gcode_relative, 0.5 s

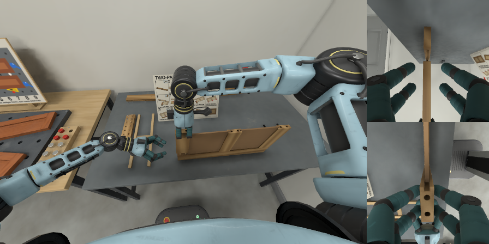R 398 -33 263, -1 3 -100, -100 0 1, 12, tips 19 -15 130, 19 13 130, -19 13 131, -19 -15 131. L 401 66 132, 0 -88 -48, 100 0 0, 38, tips 19 27 131, 19 -27 131, -19 -27 131, -19 27 131. Base. Camera 129 -7 666, 62 -7 -78, -10 -99 0

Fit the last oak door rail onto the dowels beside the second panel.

T1 G91 G1 X-0.1 Y-1.0 Z-1.7 A-0.6 B0.1 C0.0 S0.0
T2 G91 G1 X0.0 Y0.0 Z0.0 A0.0 B0.0 C0.0 S38.3
